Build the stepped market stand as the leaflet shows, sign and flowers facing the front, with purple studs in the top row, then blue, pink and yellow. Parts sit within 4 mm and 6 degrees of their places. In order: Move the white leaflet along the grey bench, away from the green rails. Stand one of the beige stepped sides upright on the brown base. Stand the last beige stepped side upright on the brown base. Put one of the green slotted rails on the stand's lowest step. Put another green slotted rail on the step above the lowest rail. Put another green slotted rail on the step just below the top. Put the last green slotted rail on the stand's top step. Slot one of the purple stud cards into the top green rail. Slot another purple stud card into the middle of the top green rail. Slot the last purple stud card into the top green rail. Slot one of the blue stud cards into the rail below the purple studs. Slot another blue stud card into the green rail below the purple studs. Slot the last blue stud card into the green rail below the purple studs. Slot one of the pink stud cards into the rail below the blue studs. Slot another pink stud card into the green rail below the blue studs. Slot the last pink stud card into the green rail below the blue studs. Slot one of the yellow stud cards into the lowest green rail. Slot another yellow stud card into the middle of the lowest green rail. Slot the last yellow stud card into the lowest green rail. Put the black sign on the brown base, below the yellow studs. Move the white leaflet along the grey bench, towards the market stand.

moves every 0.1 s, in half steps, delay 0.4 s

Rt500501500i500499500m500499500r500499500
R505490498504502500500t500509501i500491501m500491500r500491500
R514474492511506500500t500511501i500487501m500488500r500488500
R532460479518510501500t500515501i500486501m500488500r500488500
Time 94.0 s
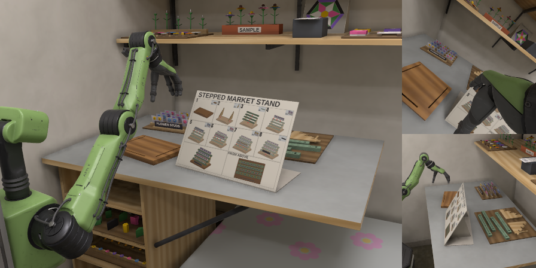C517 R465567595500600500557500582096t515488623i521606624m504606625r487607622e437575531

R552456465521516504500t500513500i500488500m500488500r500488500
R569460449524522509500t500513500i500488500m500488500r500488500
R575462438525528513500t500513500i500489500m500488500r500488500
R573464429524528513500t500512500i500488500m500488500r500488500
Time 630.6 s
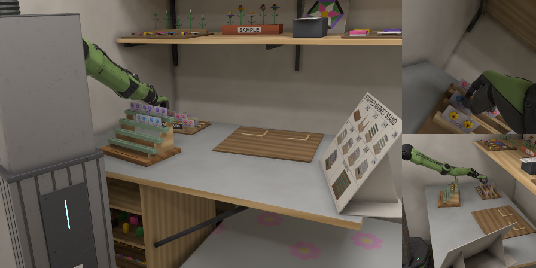C517 R446621739515595529545468583000t521545622i521558626m506534578r490533567e424562634

R499454498e502456499
R500466500e493456504
R500484500t501503498i501501500e493472504
Rt502505496i503503500
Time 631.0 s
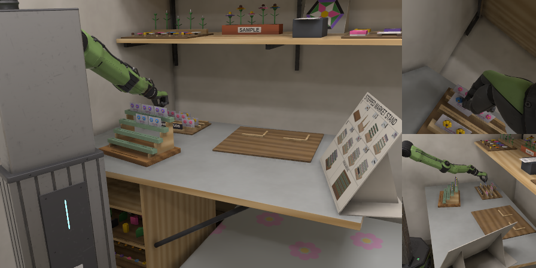C517 R446613739515595529545467583000t520543624i520556626m506534578r490533567e424555634

Rt502506495i503504500
R500498500t502506495
Rt500504497i500498499
Rt500501500i498493498
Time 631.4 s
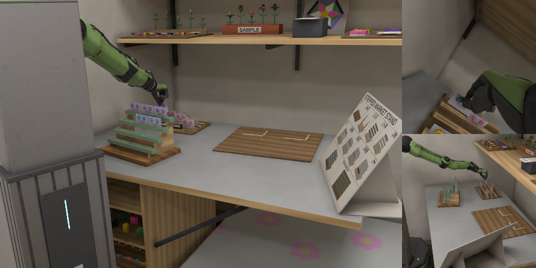C517 R446606739515595529545468583000t521544623i520557626m506534578r490533567e423547634

R497490499500502500500
R492478498501504497500
R476476489499504498500t499497503
R457480477498506501500t499500503
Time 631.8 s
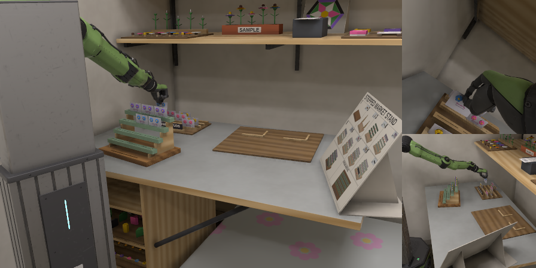C517 R446606739515595529545468583000t523550619i523562626m506534578r490533567e424547634

R439488460495508503500t498502502
R425494446492510503500t498502501
R423496431489512502500t499503499
R427492423489514502500t500503498
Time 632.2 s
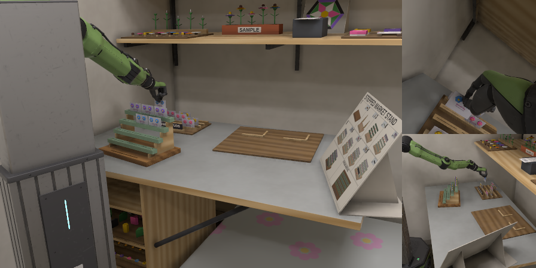C517 R443602738516595528546467582000t522548620i522559626m506534578r490533567e427548632

R436484418487514499500
R445478414486514497500
R459472420487514494500
R469468429487512494500
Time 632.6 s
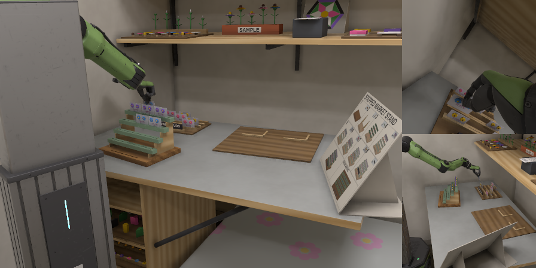C517 R429600727517596523553472580000t520545624i521558625m506534578r490533567e432553625

R480470446490510495500
R488478463492506495500
R494488480493504497500
hold
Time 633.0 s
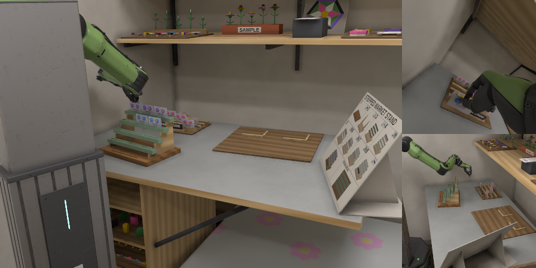C517 R418595708521597513561476576000t520546623i521558625m506534578r490533567e435556621

hold
hold
R500498500
R500502500
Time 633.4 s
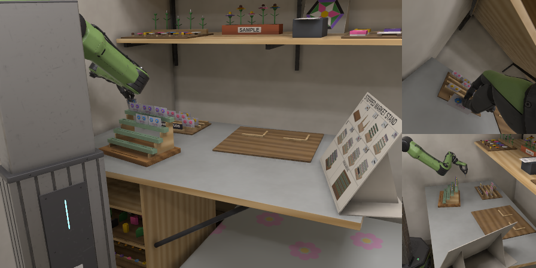C517 R415590699525596507564478574000t520546623i521558625m506534578r490533567e435556620

R500512500e502512499
R499528498e502528499
R500534500e502536499
R498526501e501530502
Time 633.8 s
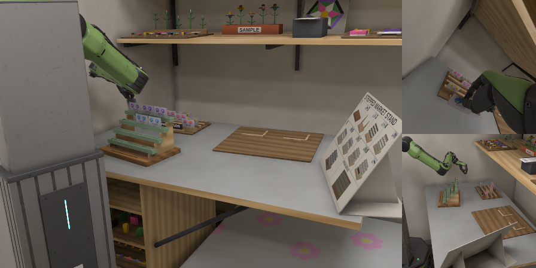C517 R415590699525597506564479574000t520546623i521558625m506534578r490533567e435556620

R498510501
hold
hold
hold
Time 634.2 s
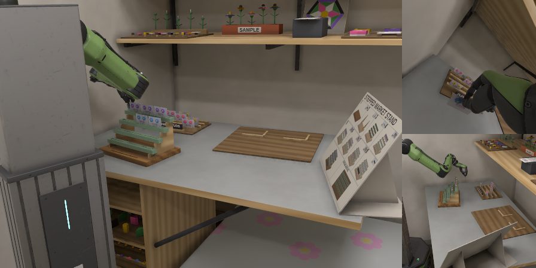C517 R415596699525597506564479574000t520546623i521558625m506534578r490533567e435561620

hold
R480490494506490501500
R458478486509480504500
R440466476512472504500
R429458462515466505500
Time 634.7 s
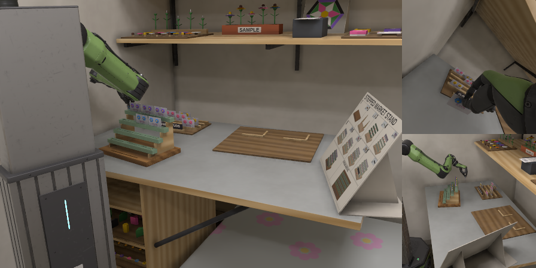C517 R415597699525597506564479574000t520546623i521558625m506534578r490533567e435562621

R430456438518462505500
R438460414518464505500
R466474394513472506500
R495492384506484506500
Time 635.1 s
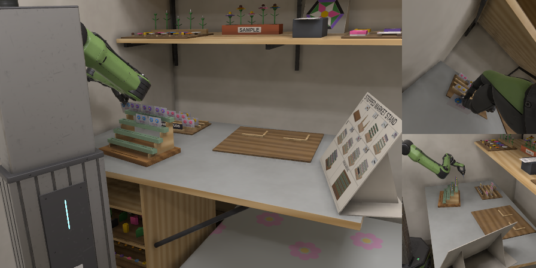C517 R407593696522596515554475580000t520546623i521558625m506534578r490533567e437562619

R527510390501500502500
R557520403499514498500
R582524420500526493500
R593526438502534489500
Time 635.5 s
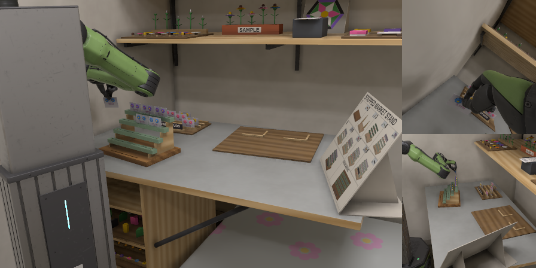C517 R395584679512594531533466588000t520546623i521558625m506534578r490533567e449556614

R583522464504534488500
R566518482504530491500
R542518492501524494500
R521516496498514497500
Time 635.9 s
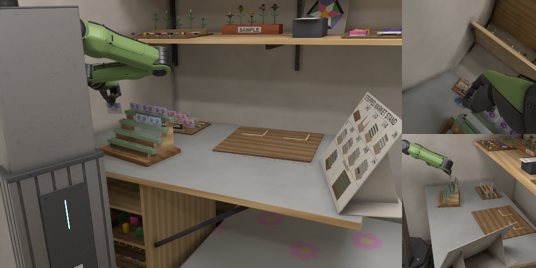C517 R406587658515594532539465585000t520546623i521558625m506534578r490533567e461536614

R509508499499506498500
hold
R500500500499502498500
hold
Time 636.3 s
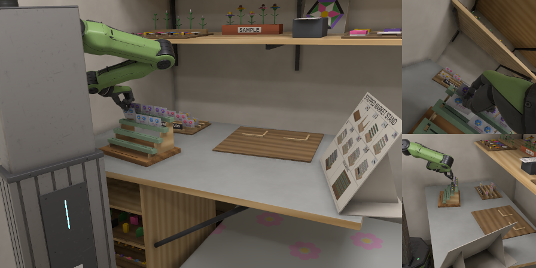C517 R421591653527592530554460574000t520546623i521558625m506534578r490533567e464533612

R500500500500500500500
hold
hold
R499498498
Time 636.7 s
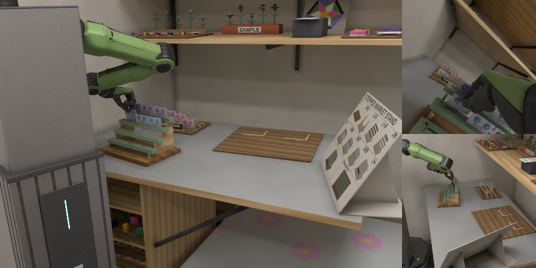C517 R422592652528592528556461573000t520546623i521558625m506534578r490533567e464536611

R499488498e500490500
R500474500e500474500
R500460500e501460502
R500454500e499454503
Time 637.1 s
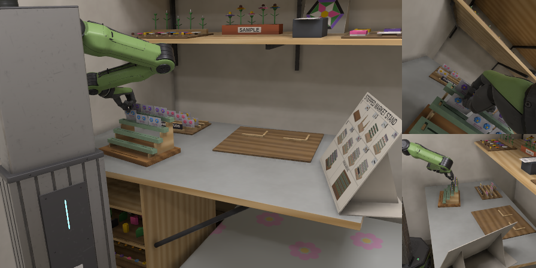C517 R422592652528592528556461573000t520546623i521558625m506534578r490533567e464536611

R500456500e500454500
R500468500e500466500
R500486500
hold
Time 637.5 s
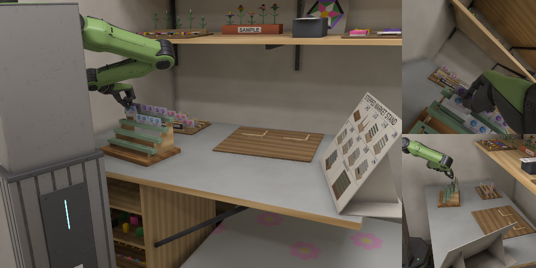C517 R422587652528592528556461573000t520546623i521558625m506534578r490533567e464531611

hold
hold
hold
R504512502498508501500
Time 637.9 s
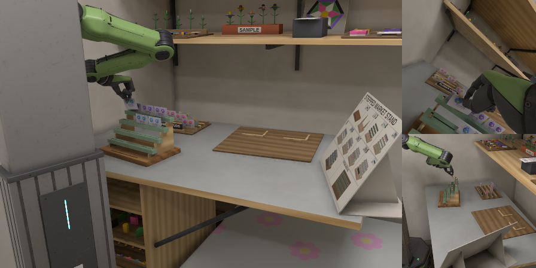C517 R422580652528592528556461573000t520546623i521558625m506534578r490533567e464524611

R506526506496514505500
R504534507494516506500
R503534505493516507500
R498534501493514507500
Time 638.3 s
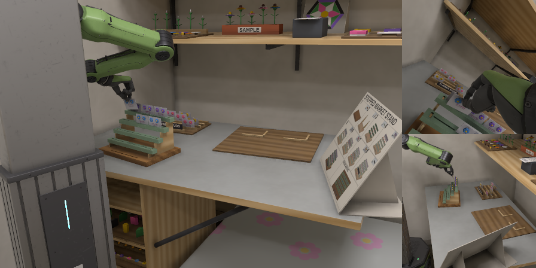C517 R422581652529592528556461573000t520546623i521558625m506534578r490533567e464524611

R496530500492512505500
R496518500
hold
hold
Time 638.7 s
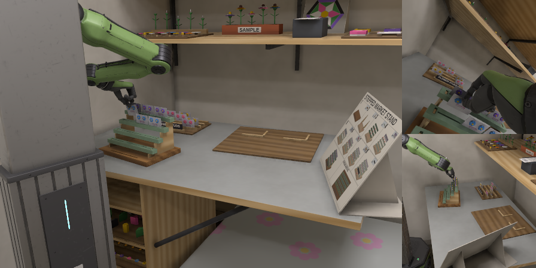C517 R423588653527594519567467567000t520546623i521558625m506534578r490533567e462535605

hold
R499502498501502502500
R498504501
R498504501498502501500
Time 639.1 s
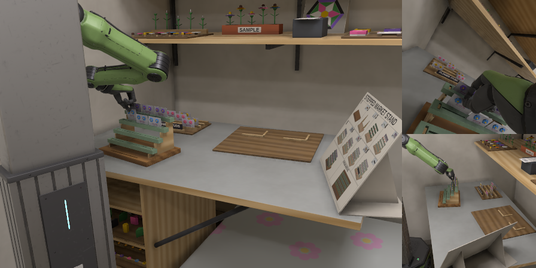C517 R422592653526595515570470565000t520546623i521558625m506534578r490533567e460542602

R498504501
R498506501498502501500
hold
R498504501
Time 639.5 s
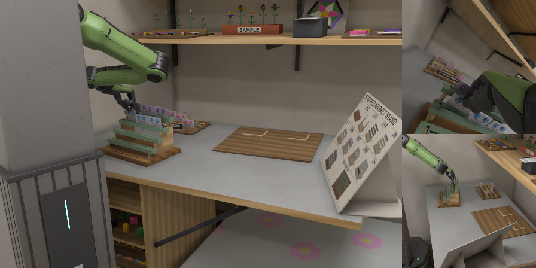C517 R422592653525596515571471564000t520546623i521558625m506534578r490533567e459542601

R497504502498500501500
R498506501500502504500
R502508499506504506500
R505506497506502506500
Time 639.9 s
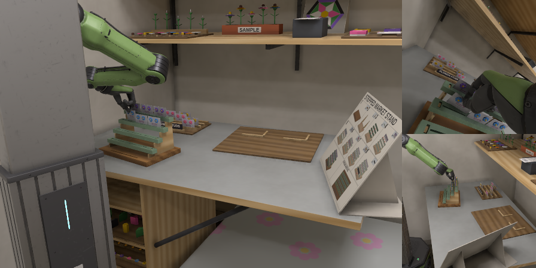C517 R421593653525596514572472564000t520546623i521558625m506534578r490533567e459544601

R504504495505500504500
hold
hold
hold
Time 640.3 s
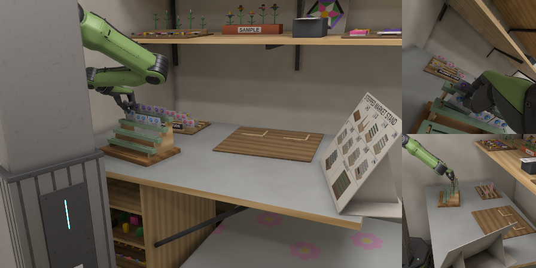C517 R421594653523596516574472562000t520546623i521558625m506534578r490533567e459544601

R501498502
R502490499e500488500
R502482499e501480497
R500484500e499482498
hold
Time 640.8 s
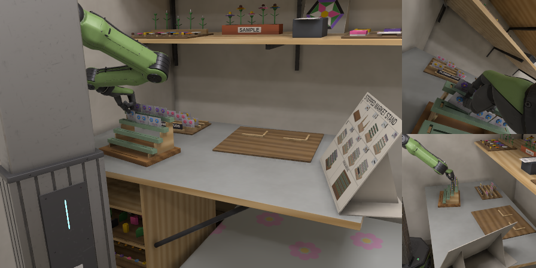C517 R421594653521596517574472561000t520546623i521558625m506534578r490533567e460542600

hold
hold
R496504500492494495500
R491506501485490491500
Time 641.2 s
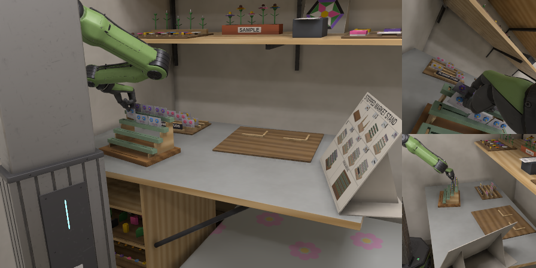C517 R422591653521596517574473561000t520546623i521558625m506534578r490533567e460539600

R494504502489492493500
hold
hold
hold
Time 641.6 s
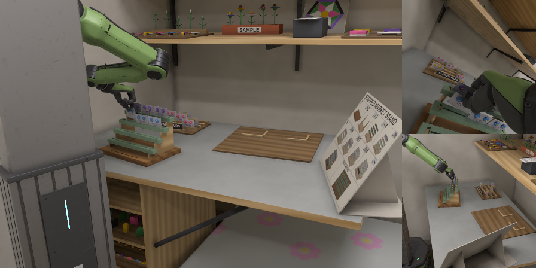C517 R422591653522596515573473563000t520546623i521558625m506534578r490533567e459540600

R499502498500498500500
R500506500
R500506500498500501500
R500506500498500501500
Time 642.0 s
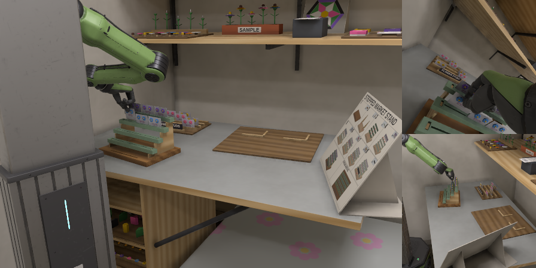C517 R421592653525596511569474567000t520546623i521558625m506534578r490533567e458542600

R500506500
R497504499498500501500
R496504500
R498504504
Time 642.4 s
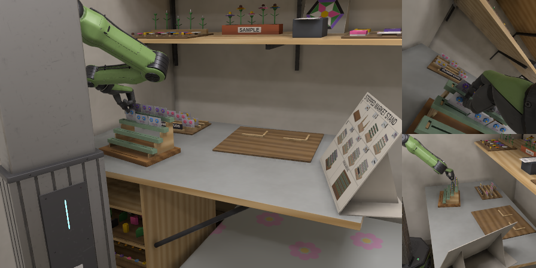C517 R421593653524596511569475568000t520546623i521558625m506534578r490533567e458542600

R501506502503500505500
R503508498507500507500
R508506497509500506500
R510506501508500505500t502501499
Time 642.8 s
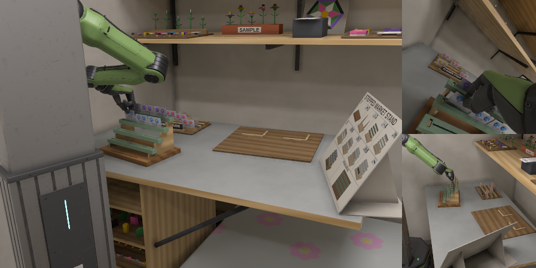C517 R420594653524597510569476568000t520546623i521558625m506534578r490533567e458543599

Rt503501499
Rt504501498
hold
Rt503502498
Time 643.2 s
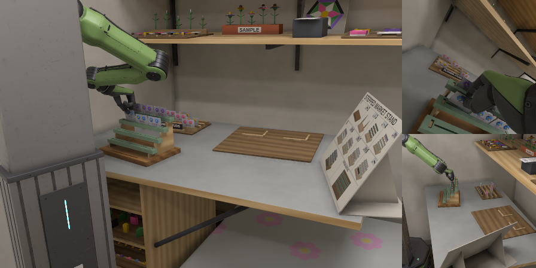C517 R421594653520597514570476567000t520546623i521558625m506534578r490533567e460540599

Rt501503499
R500500500
R500492500e503490501
R500484500e503480501
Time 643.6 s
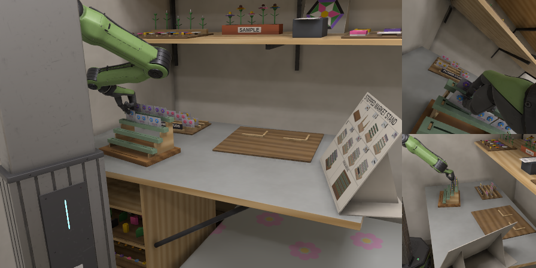C517 R422595653519597516570475567000t522546621i521558625m506534578r490533567e461538599

R500480500e502476499
R500486500e500484500
hold
hold
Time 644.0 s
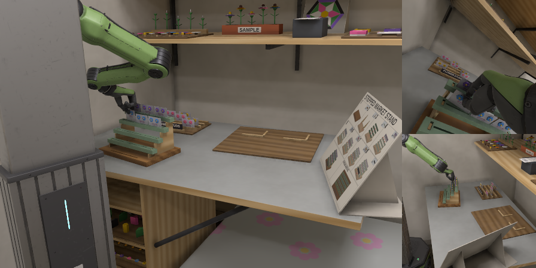C517 R422594653519597516570475567000t522546622i521558625m506534578r490533567e461538599

hold
hold
hold
hold
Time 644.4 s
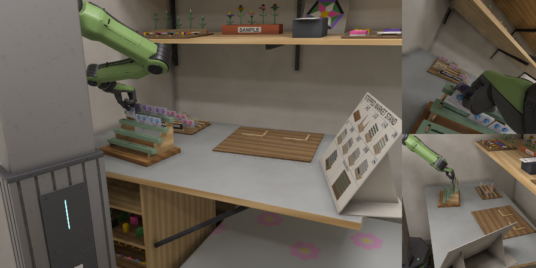C517 R422592653519597516570475567000t522546622i521558625m506534578r490533567e461535599

R500500500
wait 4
R500494500
R500482500e500480500
R500466500e502464499
R500458500e502454499
R499462498e502460499
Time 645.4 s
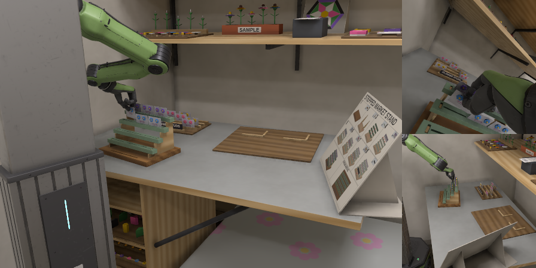C517 R422592653519597516570475567000t522546622i521558625m506534578r490533567e461535599

R500474500e502472499
hold
R500500500
hold
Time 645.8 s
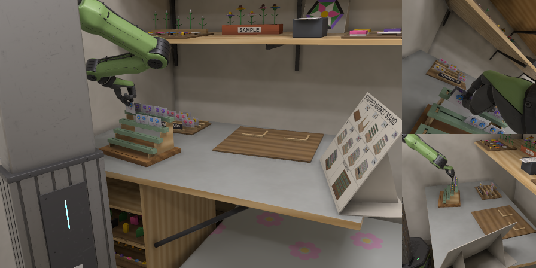C517 R422585653519597516570475567000t522546622i521558625m506534578r490533567e461529599

hold
R497512499496494500500
R497526499493490500500
R500532500491488501500
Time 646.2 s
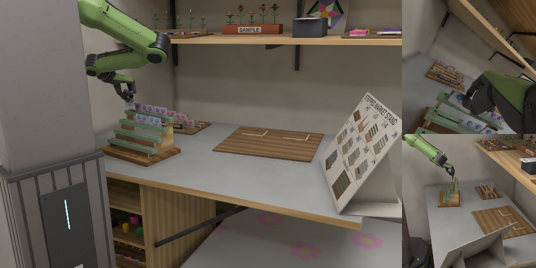C517 R422582653519597516570475567000t522546622i521558625m506534578r490533567e461525599

R500532500491488501500
R499532498491488501500
R500530496491488501500
R498518497
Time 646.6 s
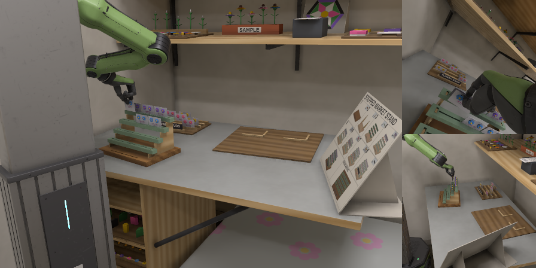C517 R422585653518597513568478570000t522546622i521558625m506534578r490533567e461526598

hold
hold
hold
hold
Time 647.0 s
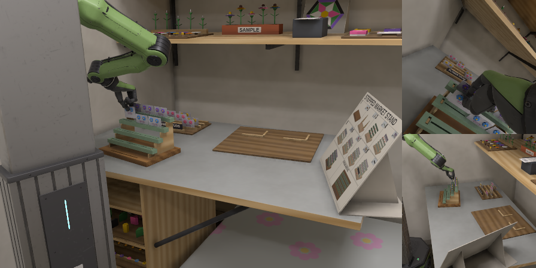C517 R422592653517598508561483578000t522546622i521558625m506534578r490533567e461527596

R500502500500498500500
R500504500
R500506500
R500506500498500501500
R498504501
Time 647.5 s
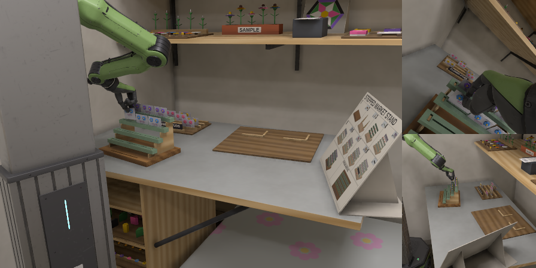C517 R421593653516598508560484578000t522546622i521558625m506534578r490533567e461528595

R497504499
R497504502
hold
R500502500503500505500
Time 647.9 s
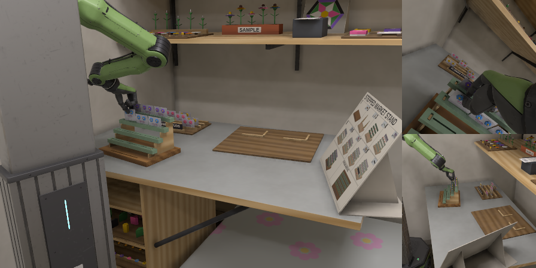C517 R422594653516598507560485579000t522546622i521558625m506534578r490533567e461528595

R503504498505500508500
R508504497505500508500
R509504499504500507500
hold
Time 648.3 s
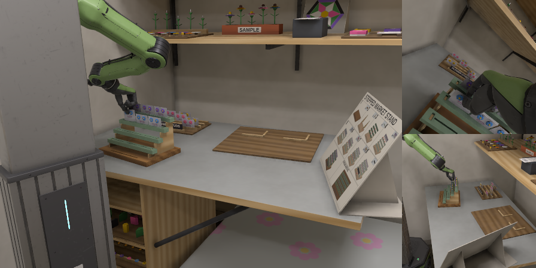C517 R421595653515599507560485579000t522546622i521558625m506534578r490533567e461529595

hold
R500500500500500500500
hold
R500500500
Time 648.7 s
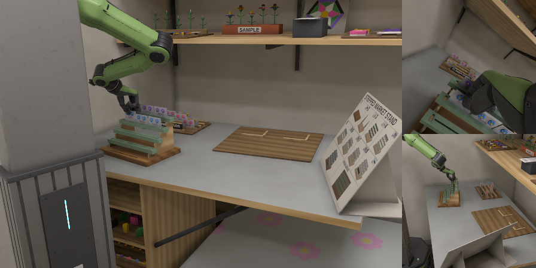C517 R422596653510599511561486578000t522546622i521558625m506534578r490533567e463524595

R500504500e501504502
R500510500e501510502
R500512500e501512502
hold
hold
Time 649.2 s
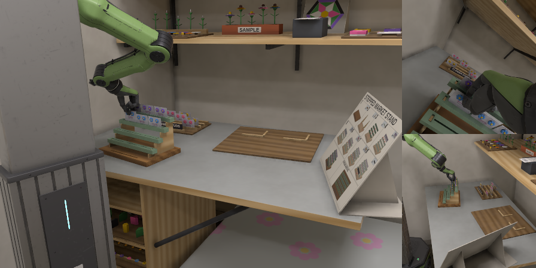C517 R422596653510599511561486578000t522546622i521558625m506534578r490533567e464524595

hold
Rt500492503i500498500
Rt500482504i499497500
Rt500475505i499495500
